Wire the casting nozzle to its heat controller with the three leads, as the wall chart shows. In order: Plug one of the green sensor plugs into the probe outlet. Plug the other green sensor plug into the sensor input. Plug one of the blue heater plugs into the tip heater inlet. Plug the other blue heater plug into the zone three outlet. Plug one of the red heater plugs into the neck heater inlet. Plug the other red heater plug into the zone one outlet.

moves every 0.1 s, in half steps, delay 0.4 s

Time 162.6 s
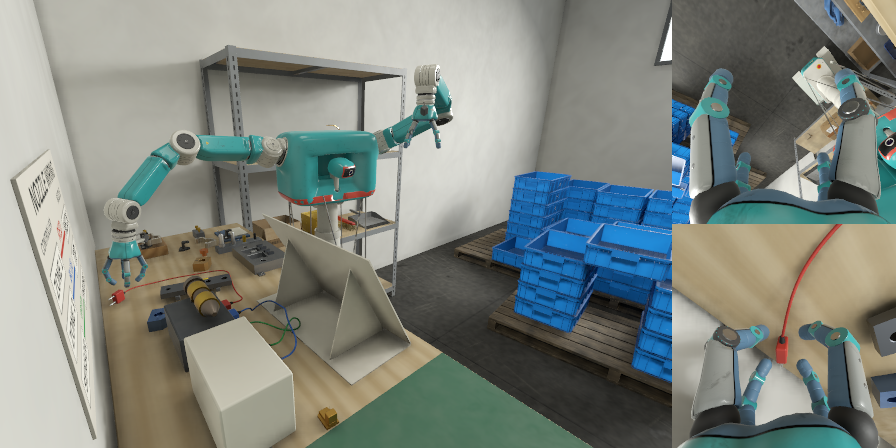C518 R338614471489599492560500420048t500470623i530500623m500531624r470500624e369520531 L572519533499600500412499452126t500573623i573500623m500427623r427500623e604491594

R502512501
R508500500501500498500
R514492498503500495500
R518488497503500495500
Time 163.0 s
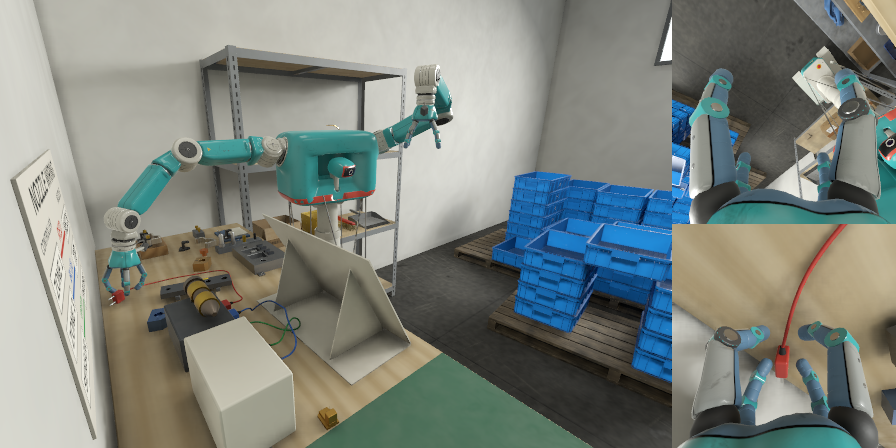C518 R337621470489599492561501420046t500470623i529500623m500530624r471500624e371526528 L572519533499600500412499452126t500573623i573500623m500427623r427500623e604491594

R520486497505500495500
R520488498504500493500
R520492498504500493500
R520494498505500495500
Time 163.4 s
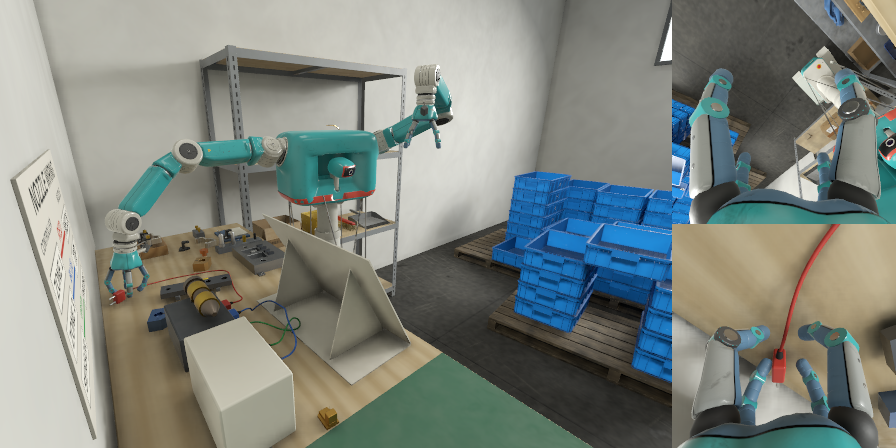C518 R340622470491599494561500420046t500470623i529500623m500530624r471500624e372527527 L572519533499600500412499452126t500573623i573500623m500427623r427500623e604491594

R520498497503500495500
R518500499503500495500
R513498501503500495500t500496500i504500500m500504500r496500500
R491482511503500495500t500490500i510500500m500510500r489500500
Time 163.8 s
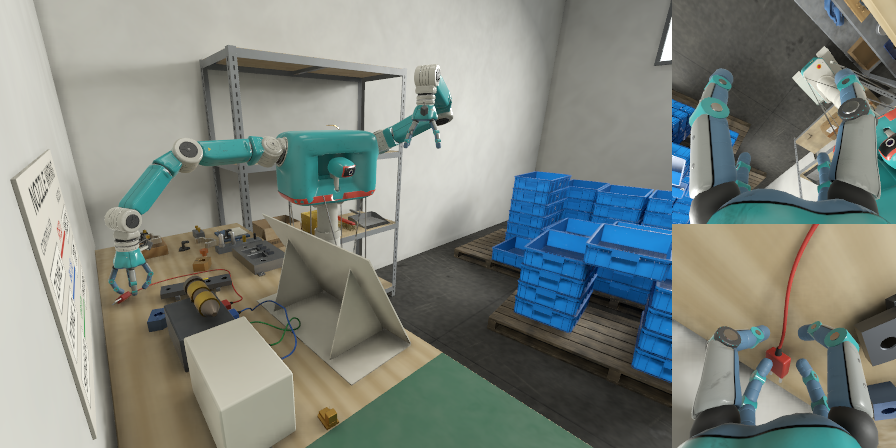C518 R344620470496600497561500420046t500470623i529500623m500530624r471500624e372526527 L572519533499600500412499452126t500573623i573500623m500427623r427500623e604491594

R472466520503500497500i510500500
R474470518
hold
hold
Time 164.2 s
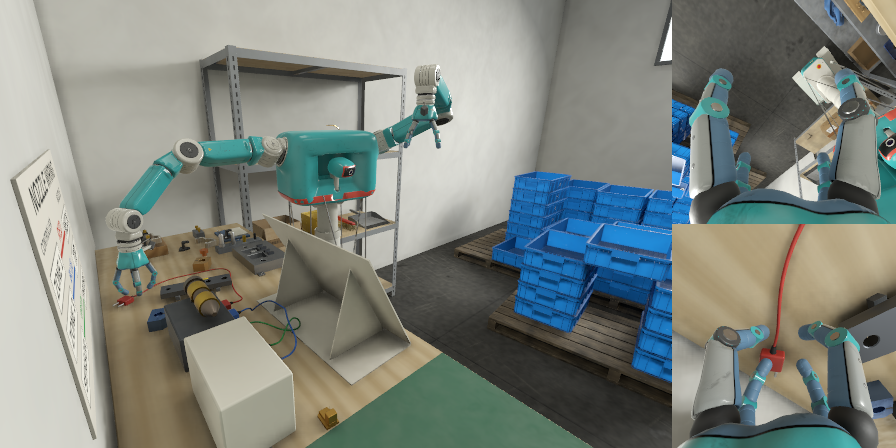C518 R347620469499600499561500420049t500469623i531500623m500531624r469500624e373527526 L572519533499600500412499452126t500573623i573500623m500427623r427500623e604491594

R500498500
hold
hold
R504520493508520498500
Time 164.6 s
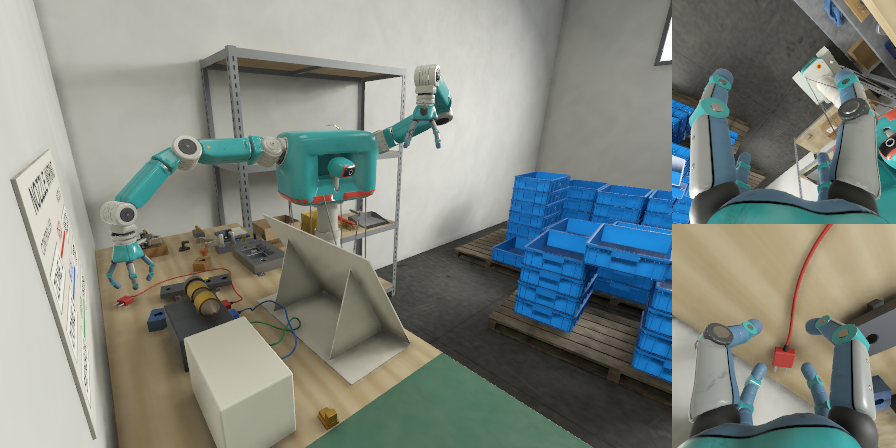C518 R343616472500600500561500420065t500461623i539500623m500539624r460500624e371524528 L572519533499600500412499452126t500573623i573500623m500427623r427500623e604491594

R508542483513536496500
R510550485510528497500
R504538493t500504500i496500500m500495500r505500500
R499520502t500512500i488500500m500488500r512500500
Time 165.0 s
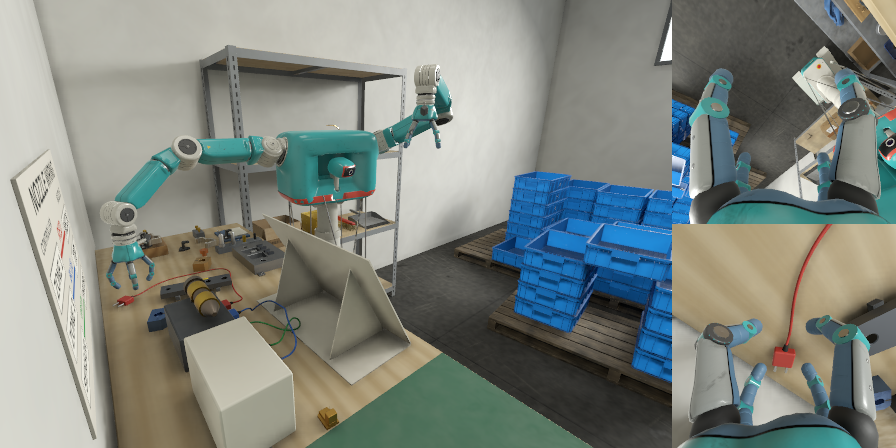C518 R343616472500600501559501420065t500461623i540500623m500540624r460500624e371524528 L572519533499600500412499452126t500573623i573500623m500427623r427500623e604491594

Rt500512500i488500500m500487500r512500500
Rt500510500i489500500m500488500r512500500
Rt500511496i484500494m500483494r518500494
R503504503t500523488i467500481m500465480r536500480
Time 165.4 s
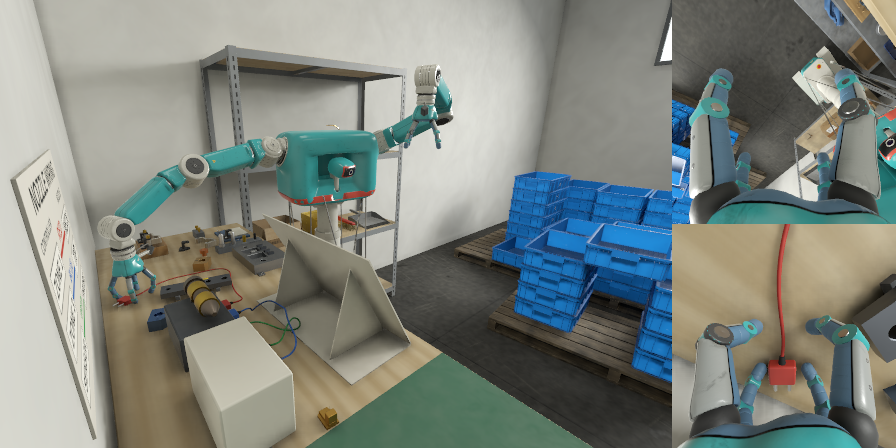C518 R345625469502600506545504411062t500462623i538500623m500538623r462500623e377539522 L572519533499600500412499452126t500573623i573500623m500427623r427500623e604491594

Rt500530479i459500467m500454464r546500464
Rt500519487i473500480m500459471r542500471
Rt500503499i495500499m500463477r537500478
Rt500482510i527500517m500497501r503500501
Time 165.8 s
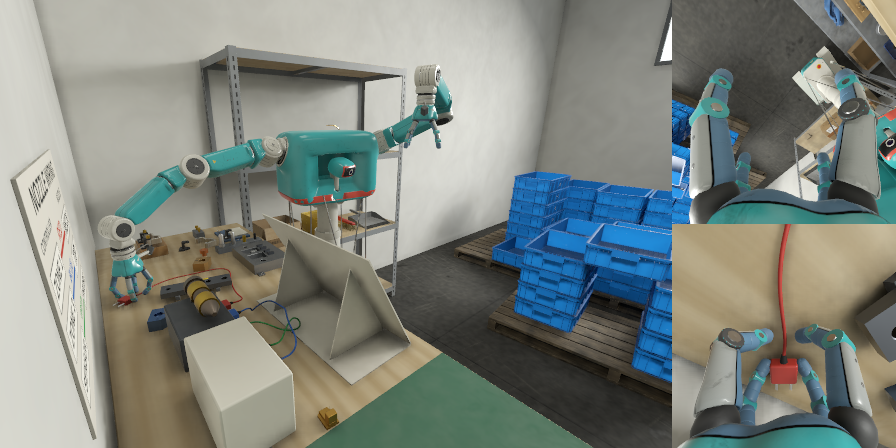C518 R344625469502600505545504411037t500478621i521500621m500528623r471500623e378539522 L572519533499600500412499452126t500573623i573500623m500427623r427500623e604491594

Rt500481512i530500520r504500502
Rt500485508i528500516r505500502
Rm500494500r507500500
Rm500492500r508500500
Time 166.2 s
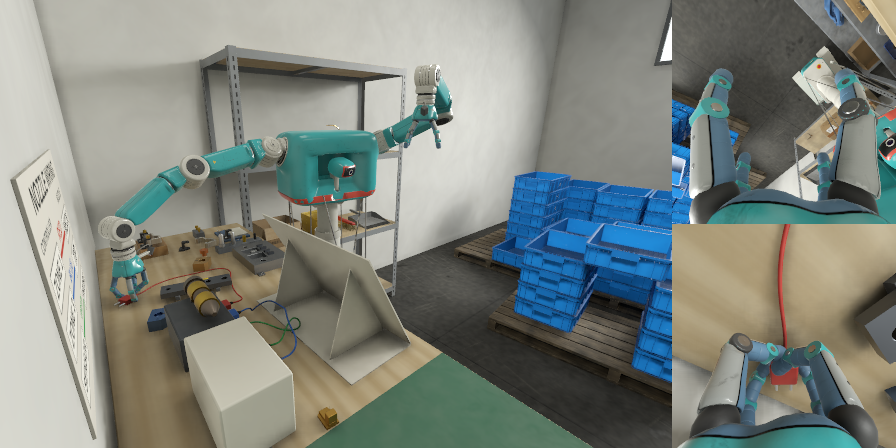C518 R345625469502600506545504411020t500493613i494500603m500527622r472500622e378540522 L572519533499600500412499452126t500573623i573500623m500427623r427500623e604491594

Rm500491499r508500499
Rm500490498r509500498
R501504502m500489498
R501498502m500488497r510500497
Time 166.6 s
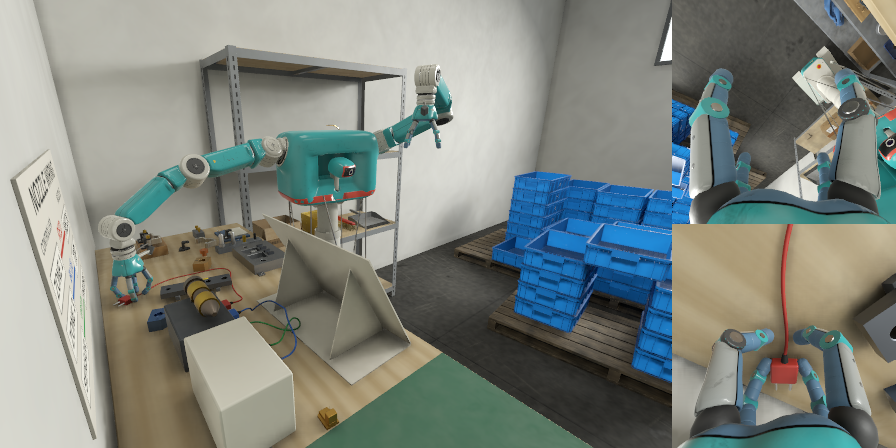C518 R345625469502600506545504411041t500476623i523500623m500530624r471500624e378539522 L572519533499600500412499452126t500573623i573500623m500427623r427500623e604491594

R501490502m500487497r511500497
R501474504502500499500m500487496
R501458504m500486496r512500496
R499442502m500485495r513500496
R499440502m500484495r514500495
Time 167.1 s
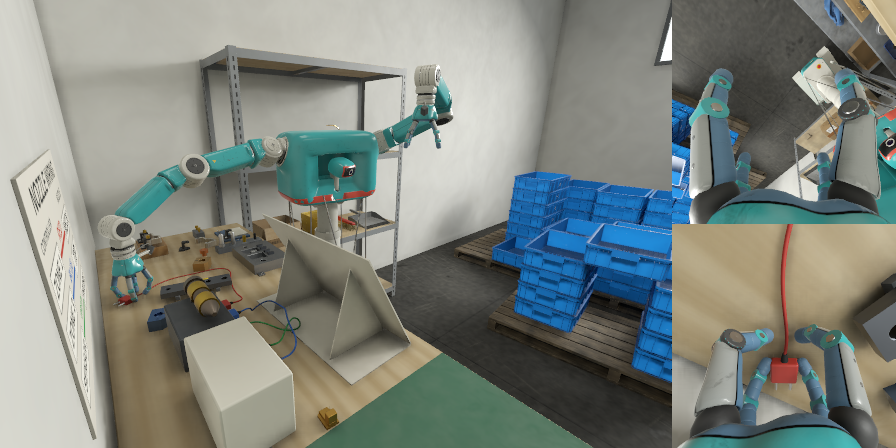C518 R345624469502600506545504411041t500475623i525500623m500530625r471500625e377539522 L572519533499600500412499452126t500573623i573500623m500427623r427500623e604491594

R500458500m500484494r515500495
Rm500483494r515500494
Rm500483493r516500494
Rm500482493r517500493
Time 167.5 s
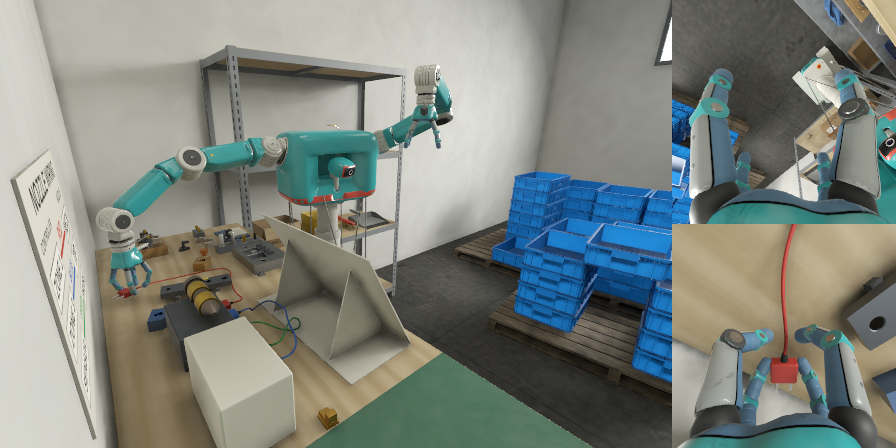C518 R345617470502600507545505411040t500475623i525500623m500529625r471500625e375531523 L572519533499600500412499452126t500573623i573500623m500427623r427500623e604491594

R499498502
Rm500481493r518500493
Rm500481492r519500492
R501492504500502500500m500480492
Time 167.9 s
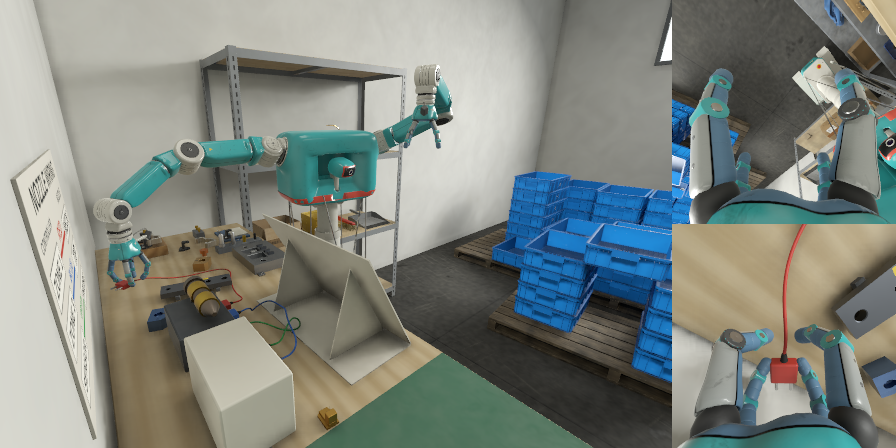C518 R345612469502600507546505411040t500475623i525500623m500529624r471500624e374527525 L572519533499600500412499452126t500573623i573500623m500427623r427500623e604491594

R507470519498510501500m500480491r520500492
R516446535494520502500m500479491r521500492
R527426551492528502500r521500491
R540424562492534502500m500478491r522500491
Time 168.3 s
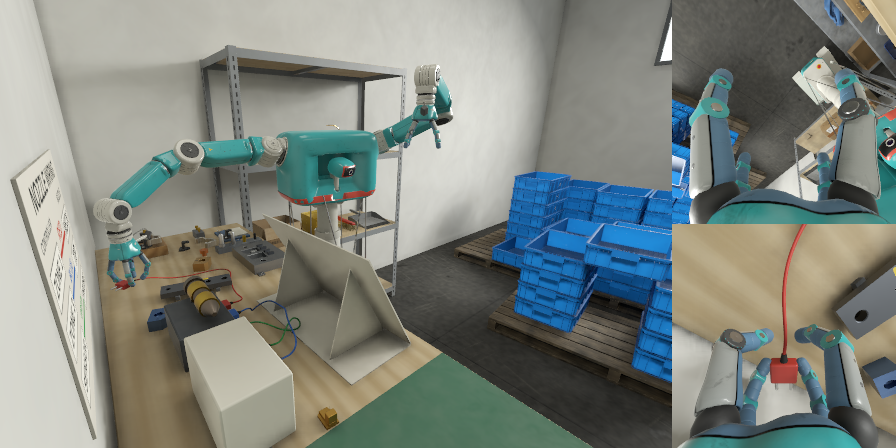C518 R345612470502600507545505411039t500475623i525500623m500528624r471500624e374527525 L572519533499600500412499452126t500573623i573500623m500427623r427500623e604491594

R559434564494538502500r523500491
R578446563498540501500m500477490r523500490
R589462560500538500500r524500490
R597472558500536500500
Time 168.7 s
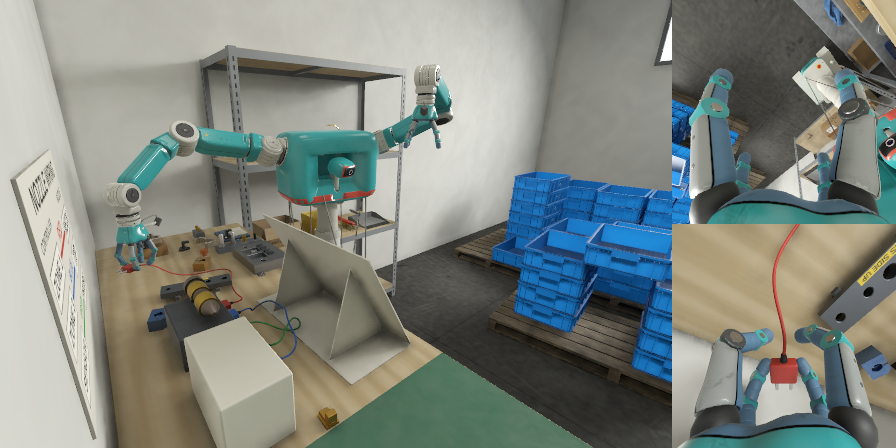C518 R349600477501600502531502405039t500475623i525500623m500528624r471500624e368513534 L572519533499600500412499452126t500573623i573500623m500427623r427500623e604491594

R603478550501536498500m500476489r525500489
R606482539501538498500r526500489
R609490519502540499500m500475489
R612496498502540499500r527500488
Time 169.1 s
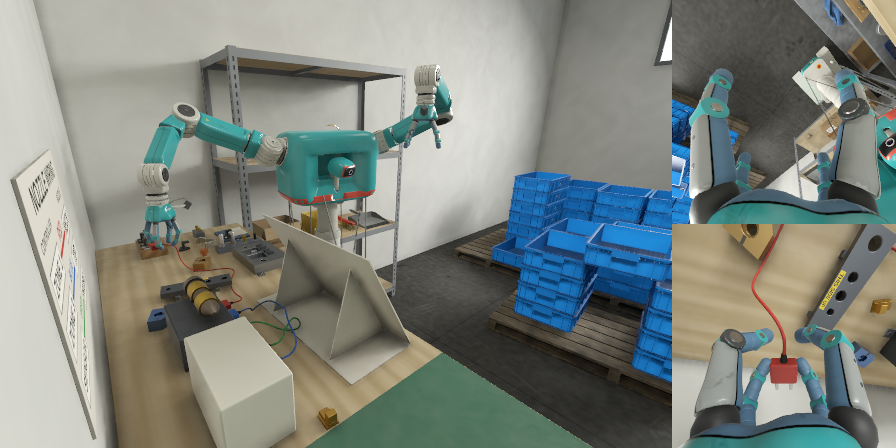C518 R365590490499600500503500400039t500475623i525500623m500528624r471500624e364498551 L572519533499600500412499452126t500573623i573500623m500427623r427500623e604491594

R608504478501540498500m500474488
R601508459499538498500r528500487
R594514443500538500500m500473488r529500487
R582520429500540500500
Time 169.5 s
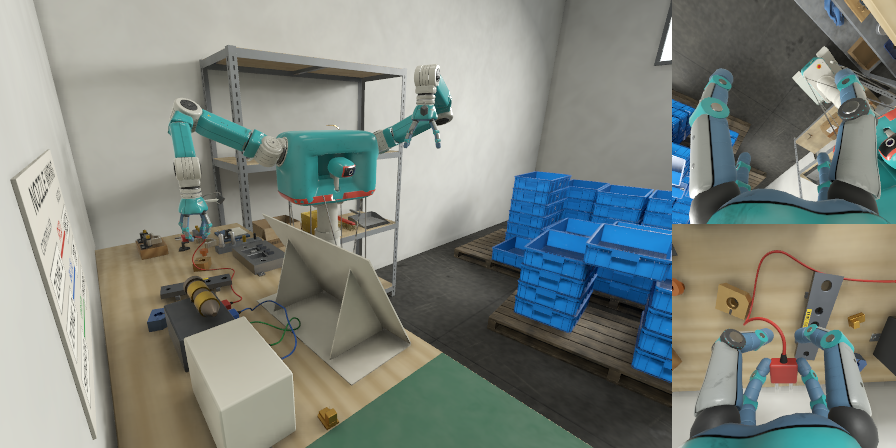C518 R389587496499600500475500403039t500475623i525500623m500528624r471500624e365494554 L572519533499600500412499452126t500573623i573500623m500427623r427500623e604491594

R569526419500538500500m500472487r530500486
R558528411499538498500
R549530409498536499500r531500486e554556427
R544528411498532501500m500471486r531500485
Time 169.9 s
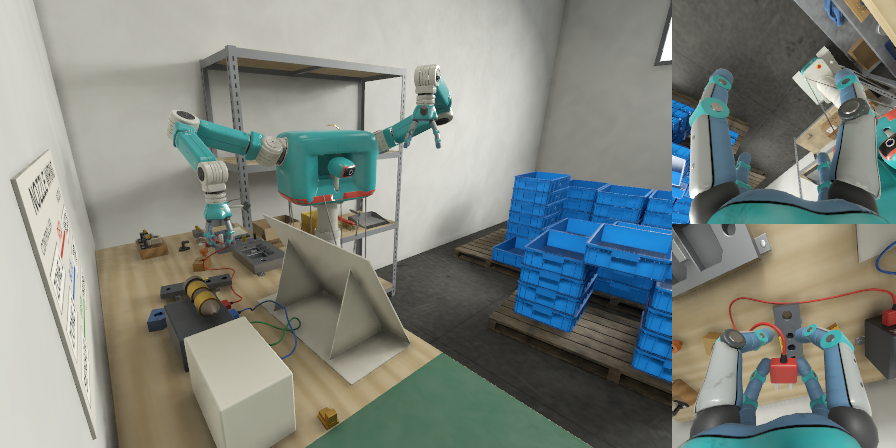C518 R410590486500600500450500414039t500475623i525500623m500528624r471500624e367504540 L572519533499600500412499452126t500573623i573500623m500427623r427500623e604491594

R535522426498526501500
R525516447498520501500m500470486r532500484
R511506474498512501500m500470485
Rm500469485r533500484
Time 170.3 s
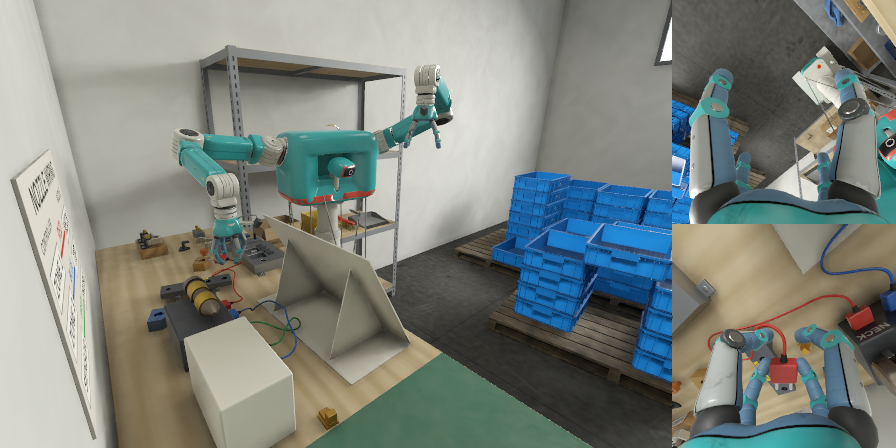C518 R422597467500600500428500431039t500475623i525500623m500528624r472500624e377518523 L572519533499600500412499452126t500573623i573500623m500427623r427500623e604491594

Rr533500483
Rm500468484r534500483
Rr534500482
hold
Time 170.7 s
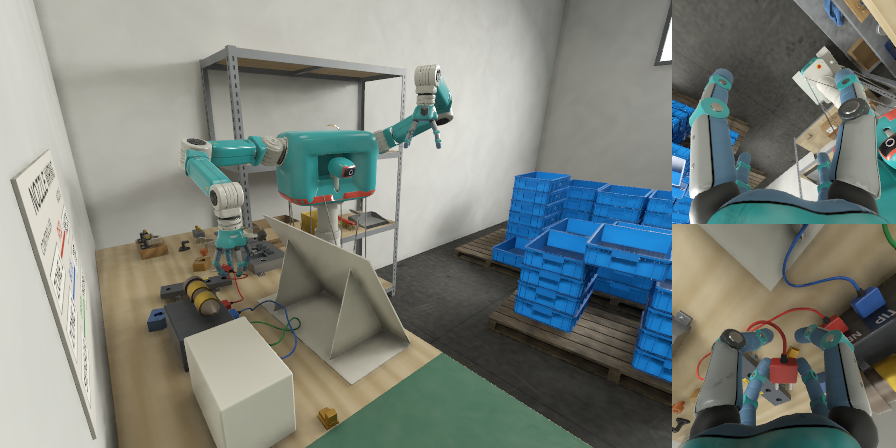C518 R427600458500600500420500440039t500475623i525500623m500528624r472500624e386525514 L572519533499600500412499452126t500573623i573500623m500427623r427500623e604491594

Rm500467483r535500482
Rr535500481
Rm500466483
Rm500466482r536500481
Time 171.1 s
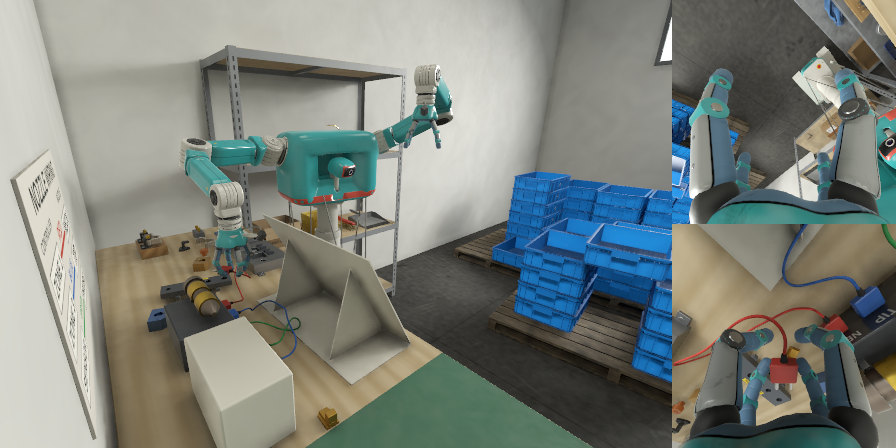C518 R427600458500600500420500440039t500475623i525500623m500528624r472500624e386525514 L572519533499600500412499452126t500573623i573500623m500427623r427500623e604491594

hold
Rm500465482 B503500501
Rm500465481r536500480 B511500502
R501498498 B523500505
B534500508
Rm500464481 B543501511
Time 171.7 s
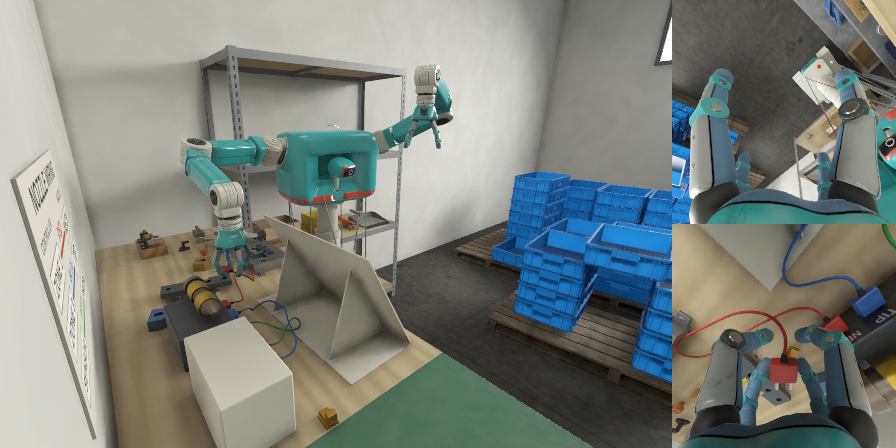C518 R427600458500600500420500440039t500475623i525500623m500528624r472500624e386525514 L572519533499600500412499452126t500573623i573500623m500427623r427500623e604491594

B551501513
Rm500464480r536500479 B558501512
B563502511
B567502512
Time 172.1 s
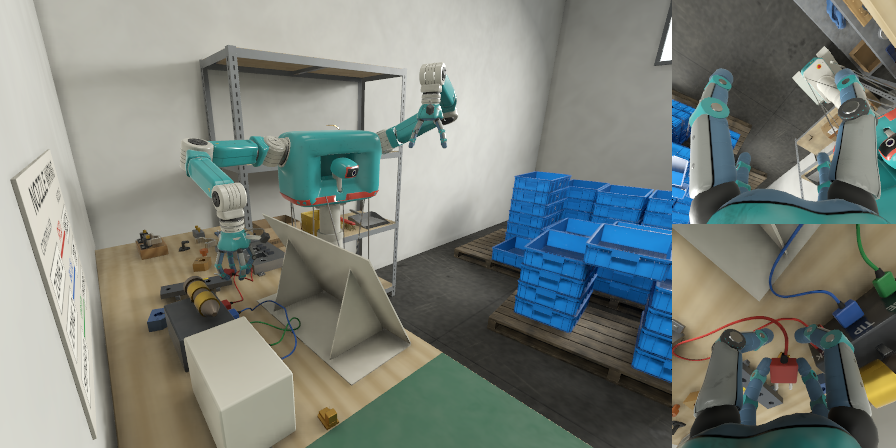C518 R432600450500600500420500440039t500475623i525500623m500528624r472500624e391525506 L576519526499600500413499451126t500573623i573500623m500427623r427500623e609491587

B568503510
B567503509
B564503506
B559503502
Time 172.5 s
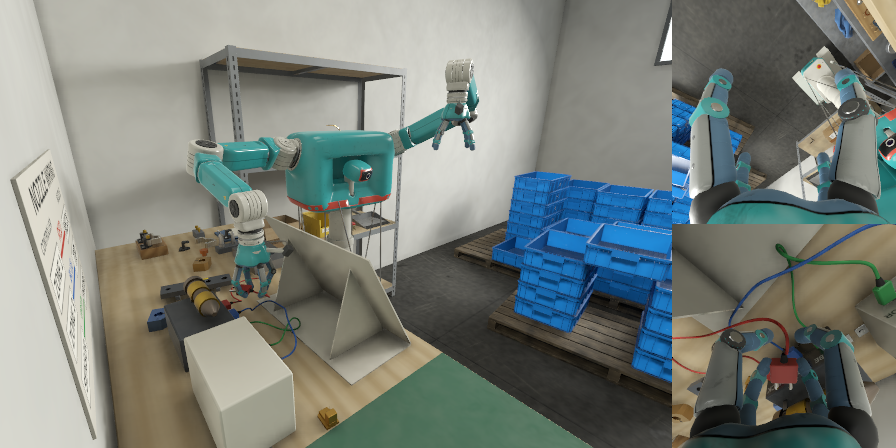C518 R451600426500600500423500436039t500475623i525500623m500528624r472500624e408525480 L592519509499600500415499448126t500573623i573500623m500427623r427500623e622491571

Rm500464479 B553503500
B545504497
B536504493
B525504488
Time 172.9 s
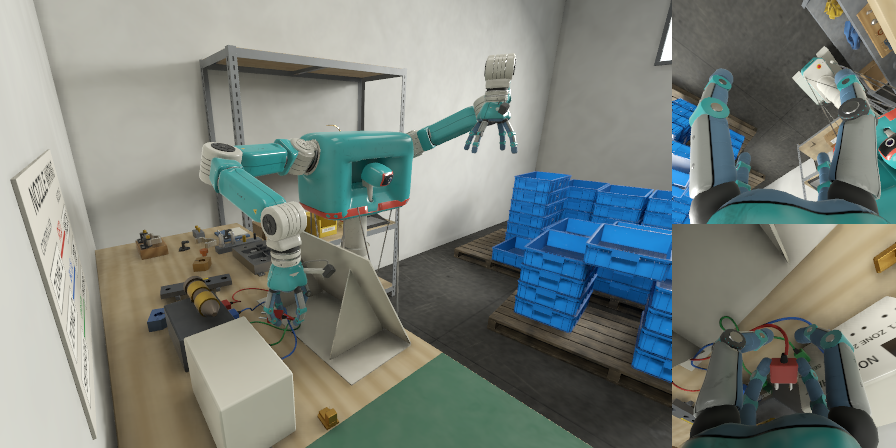C518 R475600398500600500426500432039t500475623i525500623m500528624r472500624e428525451 L612519489499600500418499443126t500573623i573500623m500427623r427500623e637491553

B513504484
hold
hold
hold
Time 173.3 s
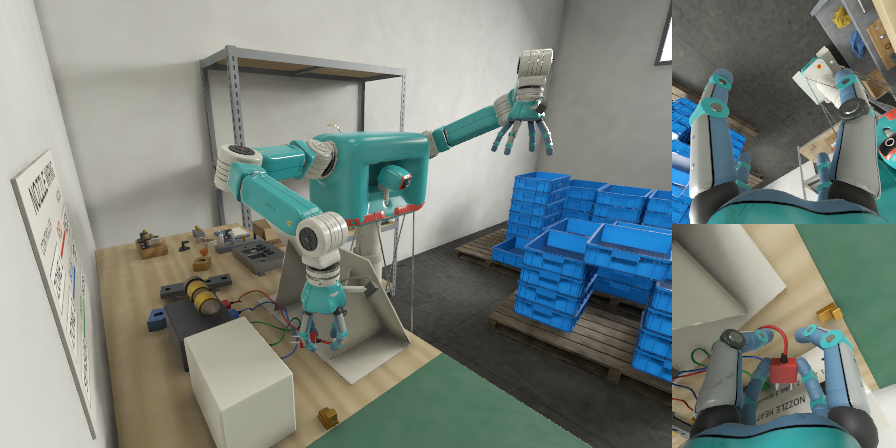C518 R493600380500600500429500429039t500475623i525500623m500528624r472500624e444525431 L626519476499600500420499440126t500573623i573500623m500427623r427500623e649491541

hold
hold
hold
hold
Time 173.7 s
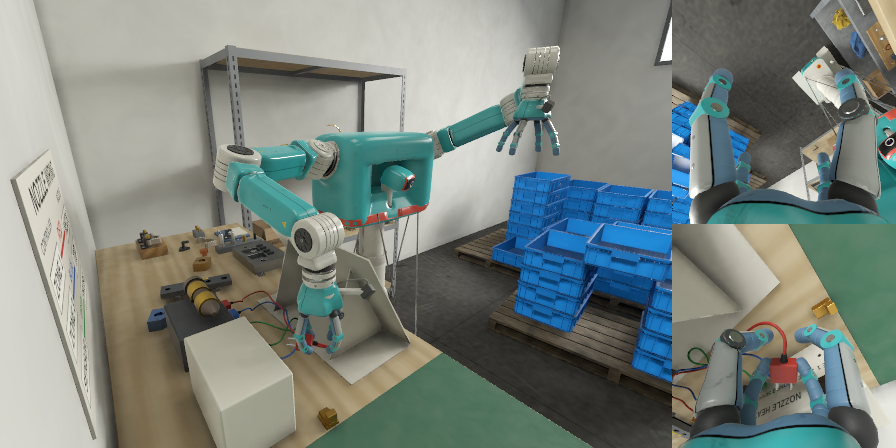C518 R490600380500600500427500431039t500475623i525500623m500528624r472500624e443525431 L626519472499600500418499442126t500573623i573500623m500427623r427500623e651491536

hold
hold
hold
B500500500
